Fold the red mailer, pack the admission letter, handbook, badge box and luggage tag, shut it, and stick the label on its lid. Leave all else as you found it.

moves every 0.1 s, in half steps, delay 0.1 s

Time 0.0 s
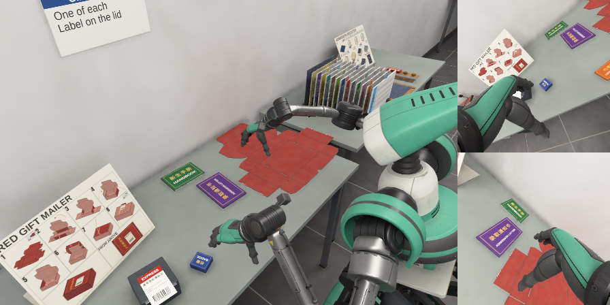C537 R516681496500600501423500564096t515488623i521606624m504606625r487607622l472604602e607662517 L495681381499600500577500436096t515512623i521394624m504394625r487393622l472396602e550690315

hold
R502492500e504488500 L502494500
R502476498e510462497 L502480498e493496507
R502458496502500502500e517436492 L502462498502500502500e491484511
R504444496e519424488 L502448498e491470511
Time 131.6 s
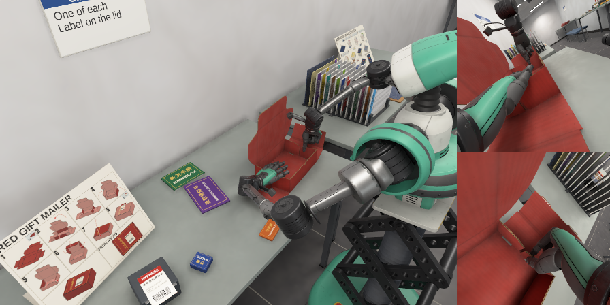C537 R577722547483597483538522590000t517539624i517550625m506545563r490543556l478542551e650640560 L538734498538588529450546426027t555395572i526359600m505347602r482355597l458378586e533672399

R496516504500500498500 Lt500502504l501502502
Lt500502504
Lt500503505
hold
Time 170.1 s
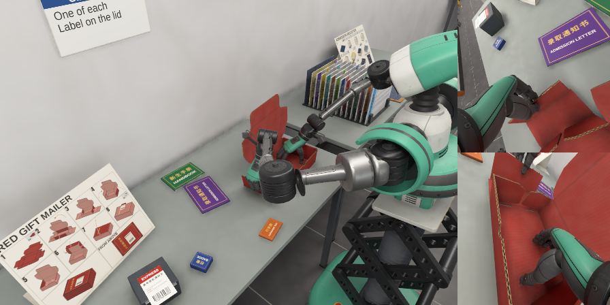C537 R559731532497600500402497479083t515497625i521595626m504596625r487596621l473596607e653641561 L518717484520596521567471569000t516460624i522446625m504448625r487450621l473450609e524646408

L519506530476500524500
Rt506510501 L514506523482500520500
L508502517487500515500
L505490513489500511500e505488533
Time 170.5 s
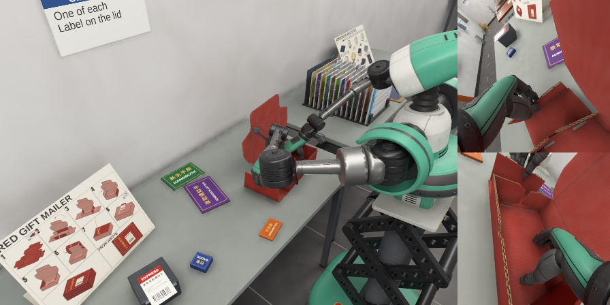C537 R559731533497600500402497479083t515498625i521595626m504596625r487596621l473596607e653641561 L521717488505600506569492572000t516460624i522446625m504448625r488450621l473450609e525647422

L505476513491500509500
L507464515i498512495r500502499l500501500e504474524
L512458521498498502500e504464524
L516458526e505458529
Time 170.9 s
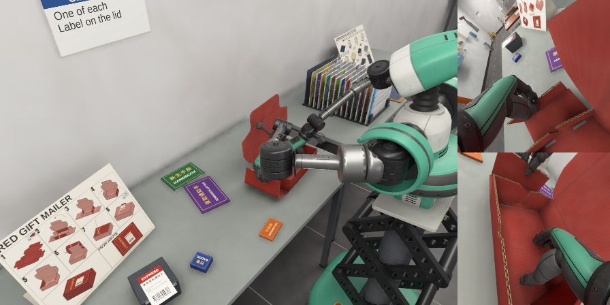C537 R559731533497600500402497479083t515498624i521595626m504596625r487596621l473596607e653641561 L522712490500600500570500572000t515460624i520446625m504448625r487450621l473450609e526644428

L519462530e509458535
L523468534e511462535
L526474539500500500500e516462542
L533482549495500506500e528462563
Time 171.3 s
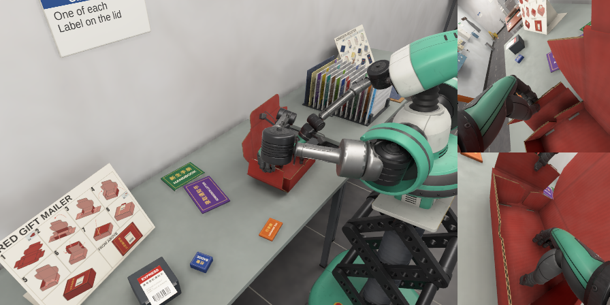C537 R559731533497600500402497479083t515497624i521595626m504596625r487596621l473596607e653641561 L527704496500600500569500572000t515460624i520446625m504448625r487450621l473451609e527636435

L537486554491500509500e540462580
L526492539493500507500e532478561
Lt501484494i500509497m500503499r501501500e512488519
L487502491507500495500t500494498i500503499m500501500r500501500e492486481
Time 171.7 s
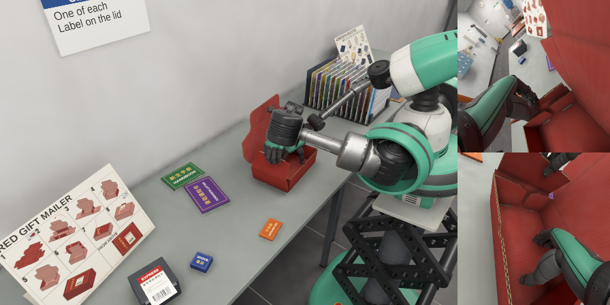C537 R559731533497600500402497479083t515498624i521595626m504596625r487596621l473596607e653641561 L533702503495600495569507572000t515460624i520446625m504448625r487451621l473451609e534629447

L472504473513500487500t500501500i500499500m500499500r500499500l500499500e479478452
L465506462518498484500t500501500m500498500l500498500e471480429
L464508460518500482500t500499500m501500500l500499500e470490419
L466512461518500482500t500499500m500499500
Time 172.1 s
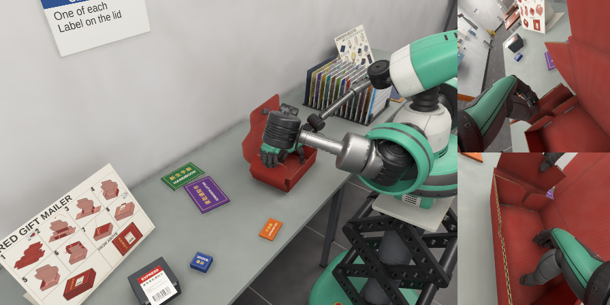C537 R559731533497600500402497479083t515498624i521595626m504596625r487596621l473596607e653641561 L529702498503600504569495572002t515463625i520445626m504446625r487449621l473449609e530625440

L468518461518500480500t500501500i500498500m500498500r500498500l500498500
L464524456520500478500t500508499i500490500m500491500r500493499l499489500
L462524456520500478500t500502499i501497499m500498500r500493500l499494500
L471496467513500485500t500505500i501495500m500494501r500491501l500490500
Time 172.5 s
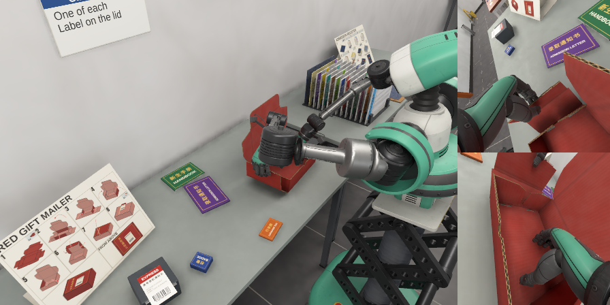C537 R559731533497600500402497479083t515498624i521595626m504596625r487596621l473596607e653641561 L522706490517597518567475570011t515466624i520439626m504441625r487445620l472443609e525627422

L485460485507500495500t500508500i501493500m500491500r500490501l501487500
Rt506510502 L492432495t500514500i500487500m500487500r500485500l500486500
L494428495t500512500i500489500m500488500r500487500l500489500
L494452497i500493500l500492500e503480492
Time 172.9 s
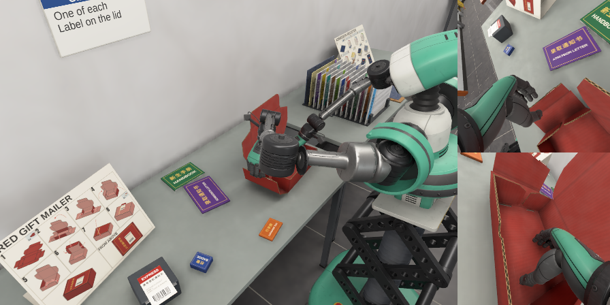C537 R559731533497600500402497479083t515498625i521595626m504596625r487596621l473596607e653641561 L519697486521595523566469568032t515477624i521429625m504430625r487430621l472428609e525626411

Le502488498
hold
Rt506509501
hold
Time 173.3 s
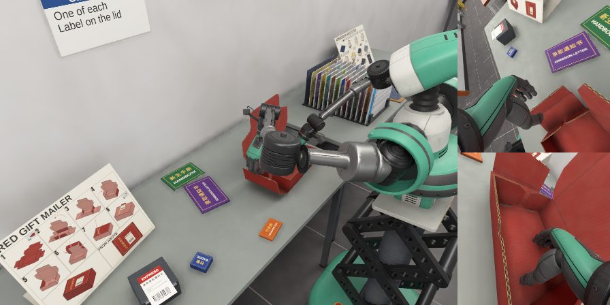C537 R559731533497600500402497479083t515497625i521595626m504596625r487596621l473596607e653641561 L519692486521595523566469568041t515482624i521425625m504425625r487425621l473422609e525624410

hold
L483520470506502503500m500499500r500499500
L468540441514504503500t501501500i500499500l500499500
L463552424520506504500
L467552430520506506500t500501500
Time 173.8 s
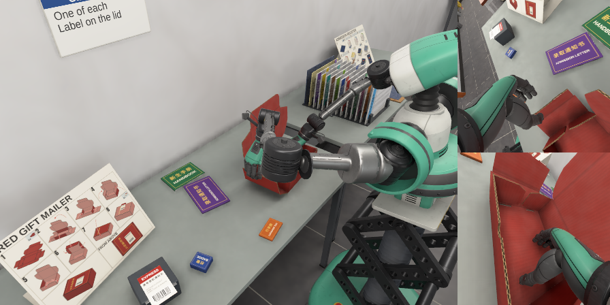C537 R559731533497600500402497479083t516498625i521595626m504596625r487596621l473596607e653641561 L516696480520594527567467566042t515482624i521425625m504424625r487424621l473422609e525626402

L482556460512504505500
L497560490506502503500
Rt506509501 L505560511e494508516
L509560515
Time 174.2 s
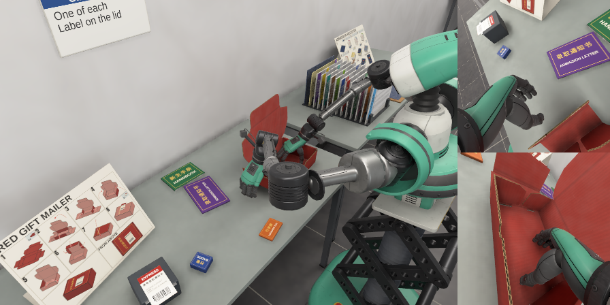C537 R559731532497600500402497479083t515497624i521595626m504596625r487596621l473596607e653641561 L512707471518592535571463560043t515483624i521424625m504424625r487424621l473422609e527633389

L510558517
L511554515
L507534511
hold
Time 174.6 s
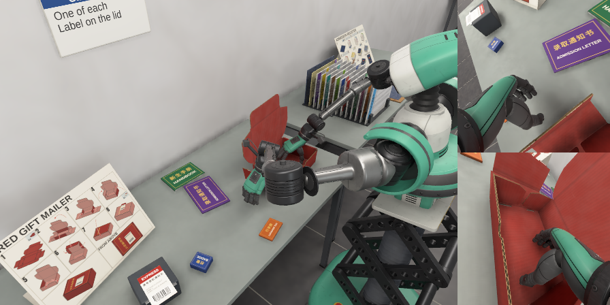C537 R559731533497600500402497479083t515497624i521595626m504596625r487596621l473596607e653641561 L514719474518592535570463560043t515483624i521424625m504424625r487424621l473422609e526635394

hold
Rt505509502 L498500502
L499498506
L514488523507502493500
L528476541513502487500
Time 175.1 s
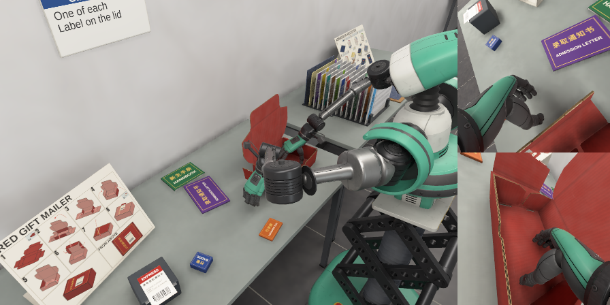C537 R559731533497600500402497479083t515497625i521595626m504596625r487596621l473596607e653641561 L515721475518592535570463560043t515483624i521424625m504424625r487424621l473422609e526635395

L532472541518502484500
L527476533519502486500e503496490
L525480529521504486500e504498482
L527484531523504486500e504496484
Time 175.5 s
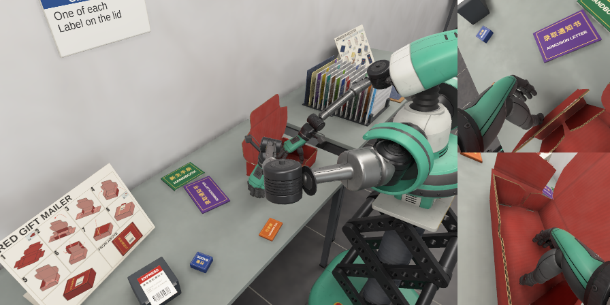C537 R559731533497600500402497479083t515497625i521595626m504596625r487596621l473596607e653641561 L521715482527585545567450555043t515482624i521424625m504424625r487424621l473421609e526635395

L529488533521504486500e503506492
Rt506509501 L531488537521504488500e503504494
L532492539521504488500
L536496542521504488500
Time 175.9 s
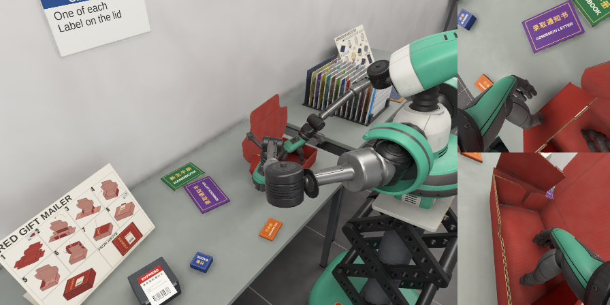C537 R559731533497600500402497479084t515497625i521595626m504596625r487596621l473596607e653641561 L527711489536574557563436544043t515482624i521424625m504424625r487424621l473421609e526635393

L536502544521504488500
L536506544521504490500t500504500i500497500m500497500r500497500l500497500
L527512533508498501500t500508500i500495500m500495500r500494500l500495500
L520514520495494514500t501506500i500498500m500498500r500497500l500498500
